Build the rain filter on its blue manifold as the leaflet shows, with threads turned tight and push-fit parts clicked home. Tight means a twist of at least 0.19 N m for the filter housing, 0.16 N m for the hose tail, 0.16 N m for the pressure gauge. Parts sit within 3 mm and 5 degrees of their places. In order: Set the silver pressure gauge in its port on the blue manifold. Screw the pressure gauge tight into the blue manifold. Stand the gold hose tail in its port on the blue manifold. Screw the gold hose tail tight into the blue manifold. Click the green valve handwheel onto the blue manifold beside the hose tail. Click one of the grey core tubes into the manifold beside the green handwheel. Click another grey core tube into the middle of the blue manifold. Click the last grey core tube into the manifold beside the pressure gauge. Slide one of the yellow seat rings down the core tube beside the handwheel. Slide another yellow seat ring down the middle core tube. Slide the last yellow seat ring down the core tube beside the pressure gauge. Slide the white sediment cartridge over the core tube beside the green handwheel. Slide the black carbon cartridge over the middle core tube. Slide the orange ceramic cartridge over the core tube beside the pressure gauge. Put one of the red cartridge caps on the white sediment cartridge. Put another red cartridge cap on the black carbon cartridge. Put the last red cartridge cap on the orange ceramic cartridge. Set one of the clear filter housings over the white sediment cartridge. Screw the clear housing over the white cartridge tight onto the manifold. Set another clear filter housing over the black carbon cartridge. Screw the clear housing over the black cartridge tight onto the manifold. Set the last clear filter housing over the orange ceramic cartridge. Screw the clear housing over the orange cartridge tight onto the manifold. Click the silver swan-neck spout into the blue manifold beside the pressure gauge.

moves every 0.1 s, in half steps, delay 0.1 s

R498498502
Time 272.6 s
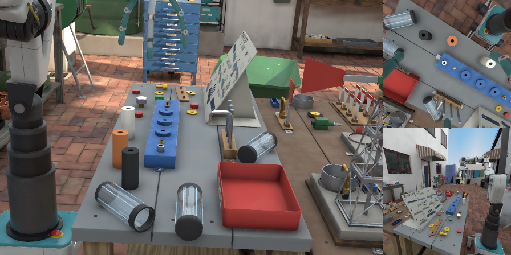C521 R478561550500600500499500600175t500404700i583548700m417548700e401483503

B498502505
B494507517
B488514534
B482522550
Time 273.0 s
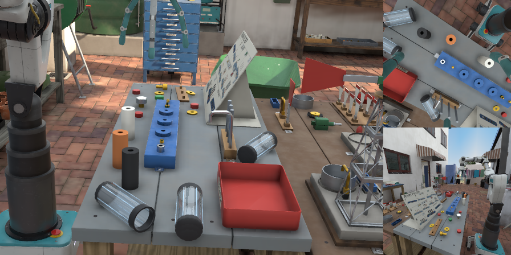C521 R479562556500600501494499600175t500404700i583548700m417548700e405483507

B478527562
B475530569
B474529572
B474528569
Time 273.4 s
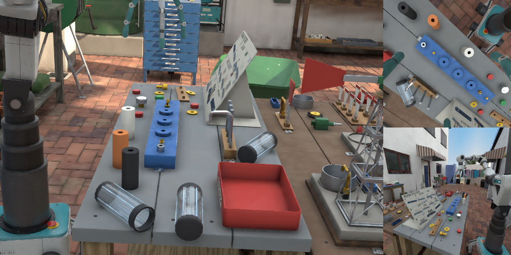C521 R478561590500600500476500597175t500404700i583548700m417548700e415483528

B477524562
B482520550
B488513535
B494507517
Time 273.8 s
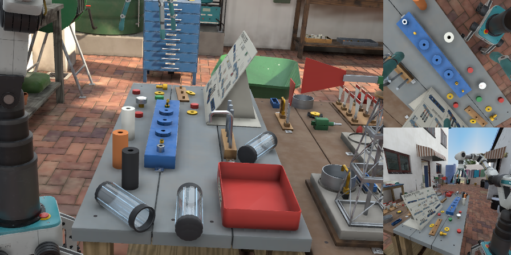C521 R473561614500600500462500592175t500404700i583548700m417548700e420484542

hold
hold
hold
hold
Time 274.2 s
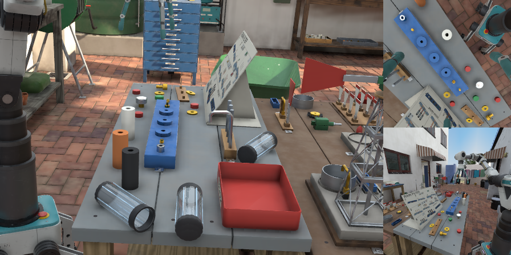C521 R473562614500600500461499592175t500404700i583548700m417548700e420484542

hold
R494496507 B500500500
hold
hold
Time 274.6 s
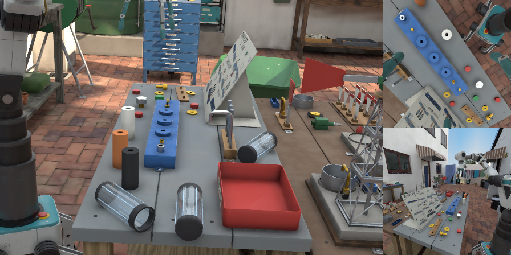C521 R473561615500600500461500592175t500404700i583548700m417548700e420483543

R498498500
hold
hold
hold
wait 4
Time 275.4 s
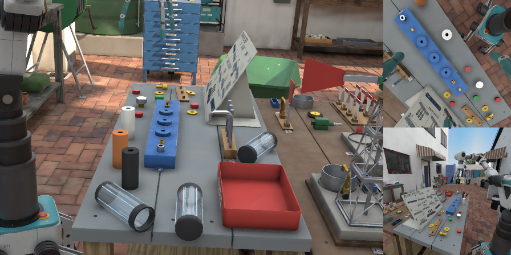C521 R473561614500600500461500592175t500404700i583548700m417548700e420483543

R496496499
R495494495500502498500
R496492491
R495490486503504497500
R494488482503504497500
R493486478503504497500
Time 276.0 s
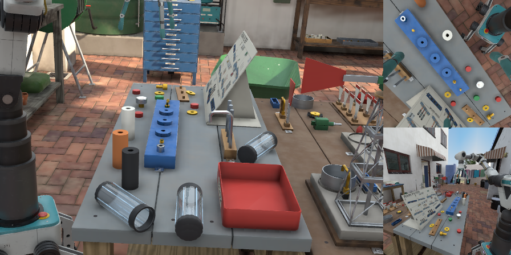C521 R473561613501600501462499593175t500404700i583548700m417548700e418485540

R492484473503506495500e475512469
R491484471505506495500e469514466
R487484468505508495500
R486484466506508493500
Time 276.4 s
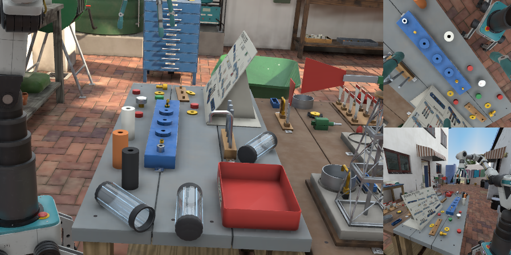C521 R473559609503600503465498594175t500404700i583548700m417548700e414486535

R486482464506508493500
R485484461508508494500e463534452
R483484461508508494500e461538449
R481486460510508494500e459542449
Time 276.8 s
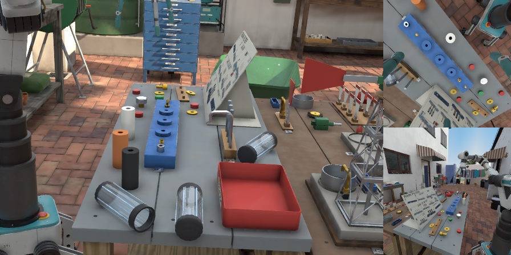C521 R471556603507599507469495595175t500404700i583548700m417548700e408490528

R480488462510508492500e460548447
R478490464512506493500e462554445
R478492466512506493500
R477494470512504493500
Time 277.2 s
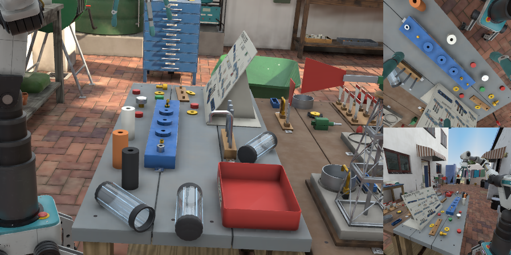C521 R468555597511598513473490596175t500404700i583548700m417548700e401498520

R476496473512504493500
R475500477514502493500
R475502484514502493500
R476504488515500491500e486588455
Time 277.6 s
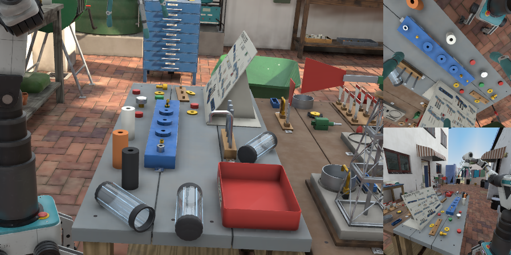C521 R465554593516597520474484595175t500404700i583548700m417548700e396508513

R476504496515498491500e493588461
R479504503515496491500e501592463
R477504509513494491500e507588471
R480504514513492491500e514588475
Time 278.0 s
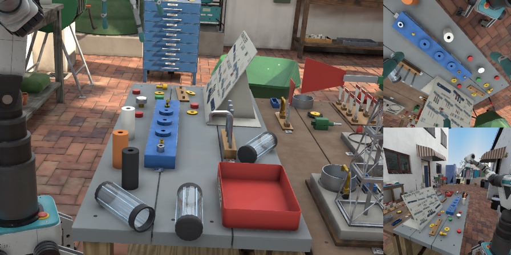C521 R462555592520594529472477593175t500404700i583548700m417548700e396521507

R481504520511490490500e521584481
R481502526511488488500e524580485
R480500532509486488500e531574491
R480496538508484485500e538568497
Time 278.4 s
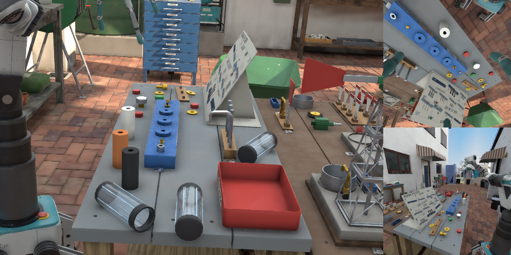C521 R460556595524590536466473590175t500404700i583548700m417548700e400534505

R482494541506484485500e543560502
R483492543504482484500e546550507
R482490547502482484500e547540510
R480486549500482482500e545530511
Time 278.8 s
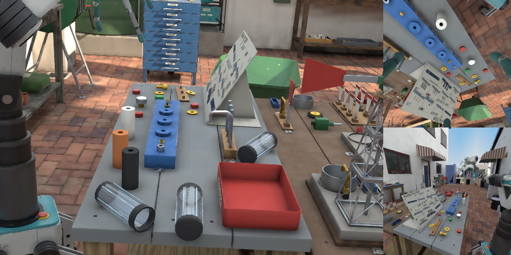C521 R458556601528587541456473586175t500404700i583548700m417548700e410544506

R480484549498482481500e544520513
R478482548497482479500e544510515
R478480548495482478500e543504519
R478478548494482476500e542496521
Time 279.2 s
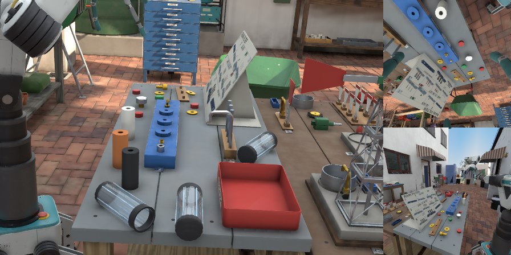C521 R455554609533584544445479581175t500404700i583548700m417548700e419546509

R482478549492482475500e545488526
R486480556487478476500
R495484569482472479500
R508492584476466488500e594458571
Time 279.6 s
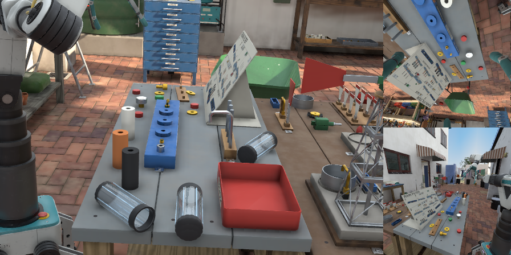C521 R453550617539581543435491575175t500404700i583548700m417548700e432543517

R520504596474462498500e572432567
R527516599472462503500e563432569
R527528599471462509500e565440578
R529542598470464511500e574462590
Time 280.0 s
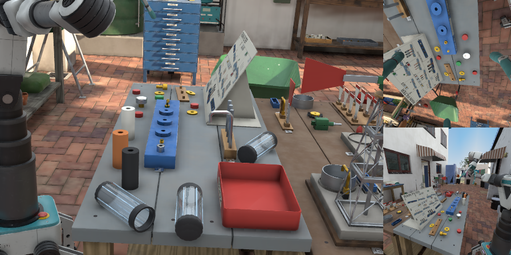C521 R456552631532586539421502561175t500404700i583548700m417548700e446532530

R529550598472464514500e574474594
R524556595474466514500e569486595
R519560591474468512500e561488593
R514564586474470512500e557494596
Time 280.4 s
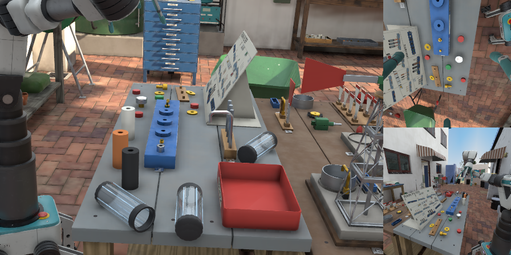C521 R460560645518594529410504544175t500404700i583548700m417548700e458528547

R509566580477472511500e548496590
R507564574477474509500e542498589
R502562568480476507500e536500581
R499560562480476507500e532504578
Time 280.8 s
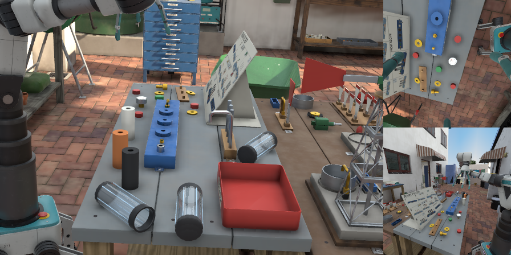C521 R462571657508598518404503529175t500404700i583548700m417548700e466526562

R498560557482478506500e528508571
R498556551484480506500e523510565
R495550544486482505500
R495544538486486505500
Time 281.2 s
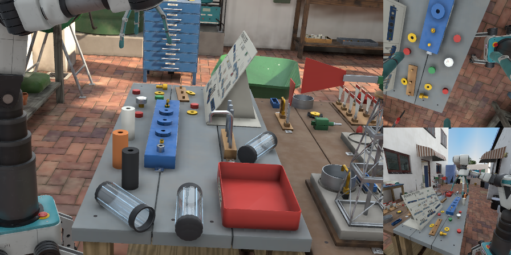C521 R462581665503600509401501517175t500404700i583548700m417548700e470527574

R494538533489488503500
R493534527489490501500
R494526523492490500500
R496520517494492501500e505500522
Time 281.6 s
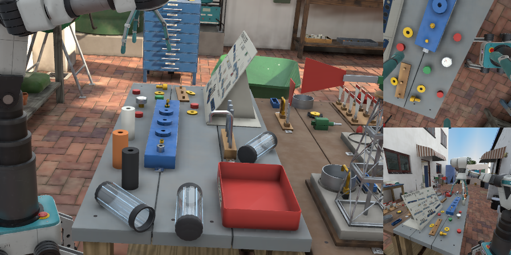C521 R461587670500600502401500510175t500404700i583548700m417548700e472529582

R495514511
R496508507
hold
hold
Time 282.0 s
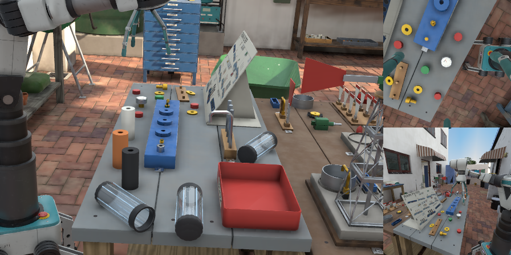C521 R461590671500600500400500507175t500404700i583548700m417548700e472528584

R498498501
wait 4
R496496501
R493496502
hold
hold
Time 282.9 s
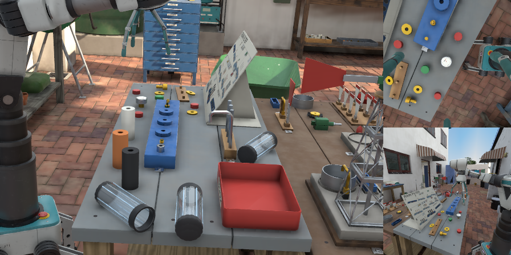C521 R460590672500600500400500507175t500404700i583548700m417548700e472528584

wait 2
R498510501t500505500i496498500m504498500
R498522501t500510500i491495500m509495500
R498534500t500512500i490494500m510494500
R498538500t500511500i491494500m509494500
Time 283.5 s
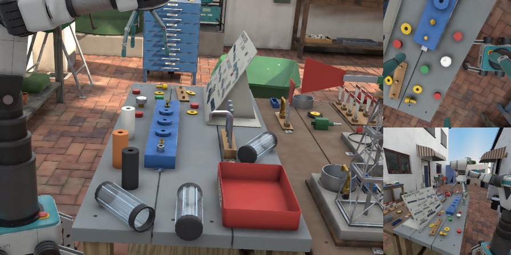C521 R460592672500600500400500507164t500412700i576544700m424544700e472529584

R498540500t500511500i491495500m509495500
R496538501t500511500i490495500m510495500
R498538501t500511500i490495500m510495500
R498538501t500511500i490494500m510494500
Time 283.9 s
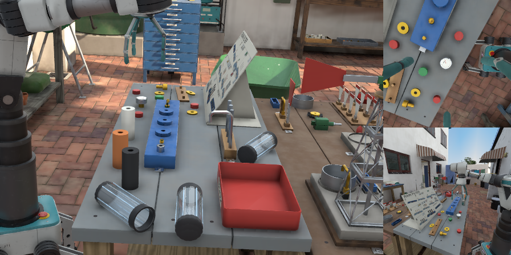C521 R460598672500600500400500507135t500426700i564537700m436537700e473532584

R498540501t500511500i491494500m509494500
R498538501t500511500i490494500m510494500
R498540501t500511500i490494500m510494500
R496538501t500511500i490494500m510494500
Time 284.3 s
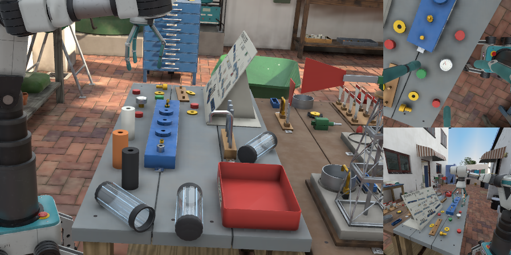C521 R460605672500600500400500507107t500440700i552530700m448530700e474536584

R496538501t500512500i490494500m510494500
R498538501t500512500i490494500m510494500
R498540501t500512500i490494500m510494500
R498540500t500505499i494497499m506497499
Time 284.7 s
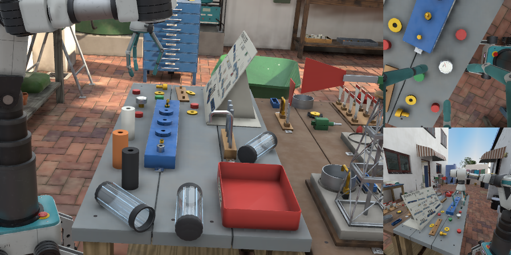C521 R460611672500600500400500507078t500456700i540523700m460523700e474539584

R498540500t500519496i477487495m523487495
R496538501t500502500i497499500m503499500
R498538501t500512498i486492497m514492497
R498538501t500492502i510506502m490506502
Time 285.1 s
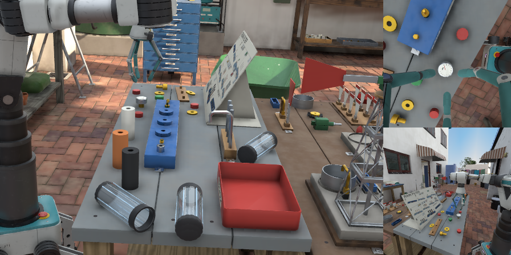C521 R460618672500600500400500507049t500468698i526515698m474515698e475542584

R498538501
R496540501
R498538501e500514500
R496534501t500499500
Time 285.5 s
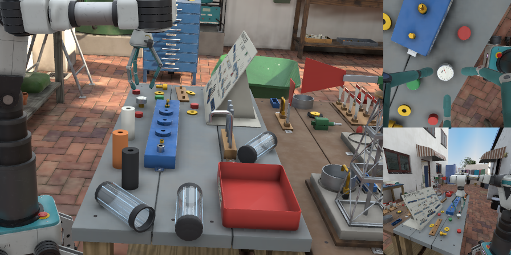C521 R460624672500600500400500507063t500462699i533519699m467519699e475545584

R498524501
hold
hold
hold
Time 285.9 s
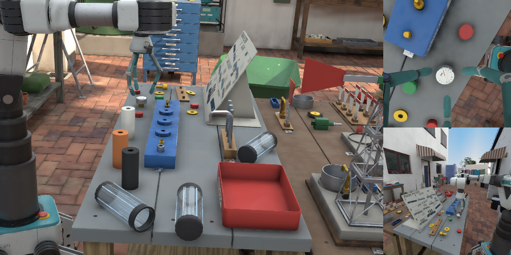C521 R460628672500600500400500507064t500462699i533519699m467519699e475546585

hold
R500510502t500502500i498499500m502499500
R503524505498500500500t500507499i492495499m508495499
R502536507t500502500i499499500m501499500
R502540507t500508499i491495499m509495499
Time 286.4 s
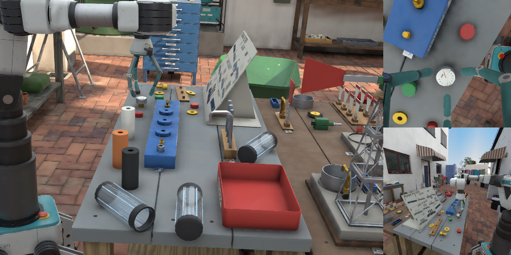C521 R461631672500600500400500507053t500466699i529516699m471516699e475548586

R499536504t500497501i503502501m497502501
R498528501
R498516501
R498508501
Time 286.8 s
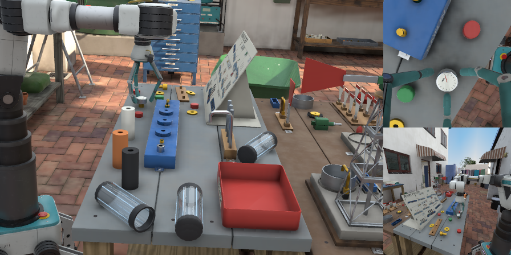C521 R461636672500600499400500507059t500464700i531518699m469518699e475550586

hold
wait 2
Rt500503500i498499500m502499500
Rt500509500i493496500m507496500
Rt500513500i490494500m510494500
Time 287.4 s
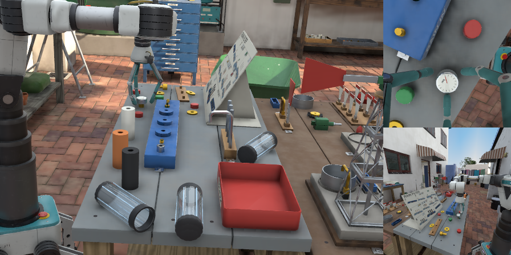C521 R461637672500600499400500507057t500465700i530518700m470518700e475551586

Rt500511500i490494500m510494500
Rt500505499i494497499m506497499
Rt500512496i485491495m515491495
Rt500522492i473484489m527484489
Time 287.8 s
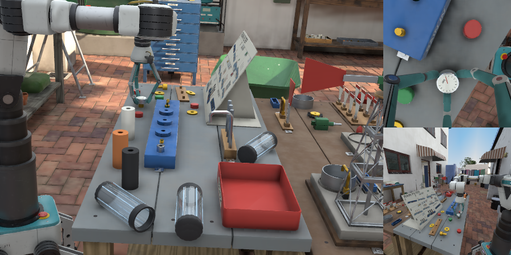C521 R461637672500600499400500507038t500475700i522513700m478513700e475551586

Rt500527490i467480485m533481485
R498494501t500525491
R498480501
R498460500500498500500m532480486
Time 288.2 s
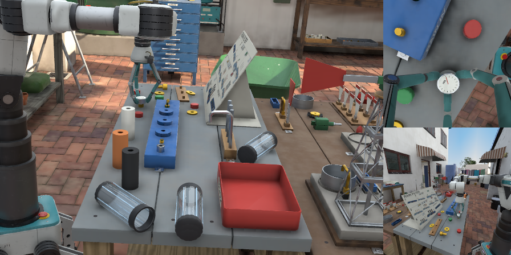C521 R461637672500600499400500507034t500478698i521513699m479513699e475551586

R499434494500496500500i467481486
R501418480500488500500
R508428450500460500500
R514450417500428500500
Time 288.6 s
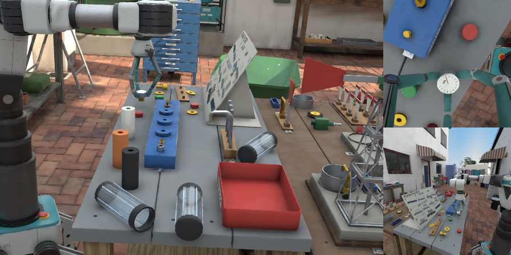C521 R462627671500600500400500504034t500478698i521513699m479513699e475546583

R521474390500402500500e471494377
R523486374500390500500e460500362
R524492368500384500500e450504360
R524494368500382500500e442510360
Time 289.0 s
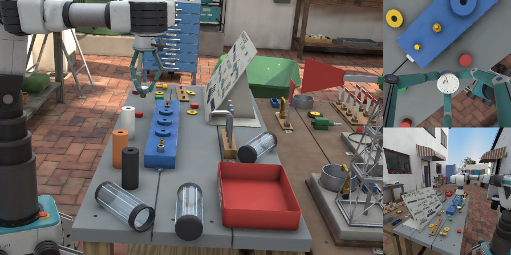C521 R465623654500600500411500455034t500478698i521513699m479513699e469545563

R524494368498382500500e435510364
R526494368498384500500e428512373
R524492368498384500500e420514375
R525494366498384500500e413514384
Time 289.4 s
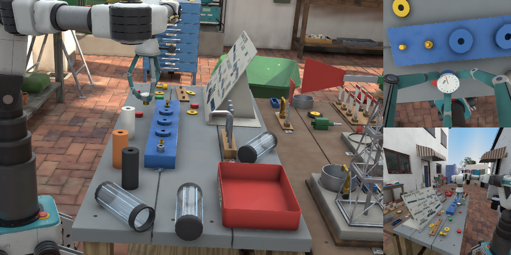C521 R470622633500600500455501411034t500478698i521513699m479513699e459547542

R525494366500382500500e405514386
R525494366500382500500e402512397
R524494368500382500500t500523492i466481485m532479485
R524494368498384500500
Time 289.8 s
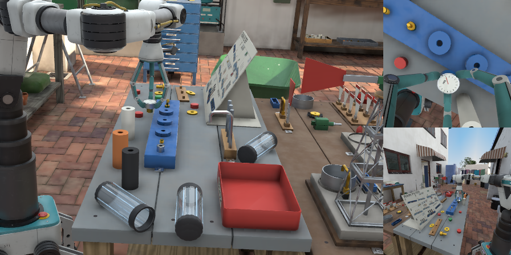C521 R474622612500600501516501401034t500478698i521513699m479513699e444549525

R524494368498384500500
R524494368498384500500
R527494367500382500500i467481485m533481485
R525494366500382500500
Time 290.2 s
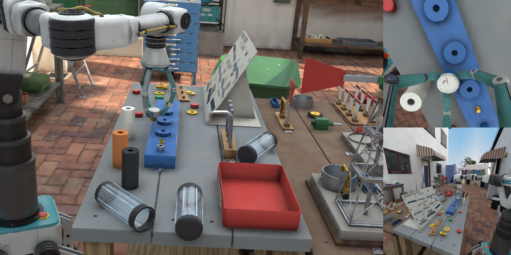C521 R478621591500600501571501430034t500478698i520514699m478511699e429551514

R526492370500384500500e418514457
R522494378499392498500i468480485m534482485e428514466
R517502405499416498500e446512476
R512508435498442500500e465506485
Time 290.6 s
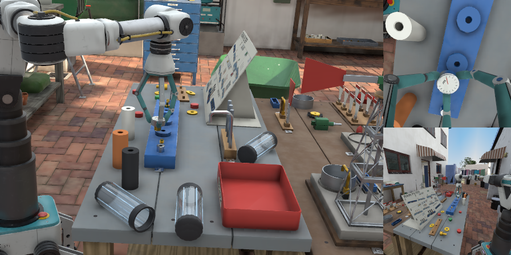C521 R483621570499600501599501483034t500478698i520514699m478512699e417553508

R504508468498468500500e483502492
R501506488e493502494
Ri468479485m534483485e497502497
hold
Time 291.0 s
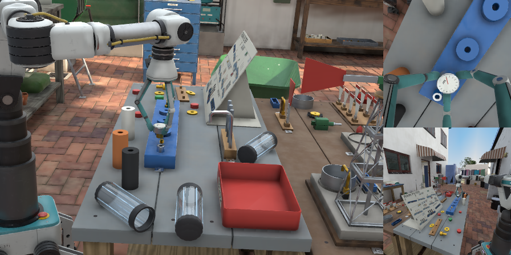C521 R484623564500600500600500503034t500478698i521513699m479512699e415553507

hold
hold
R498496501
hold
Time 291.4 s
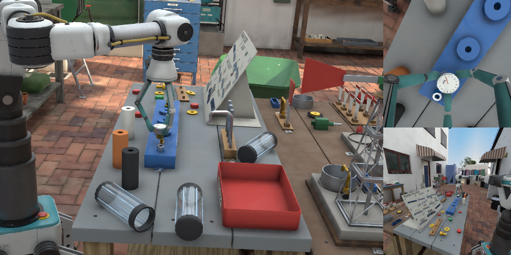C521 R484623564500600500600500503034t500478698i522512699m480513699e415553507

Ri466482485m532480485
hold
hold
R503496505507500498500
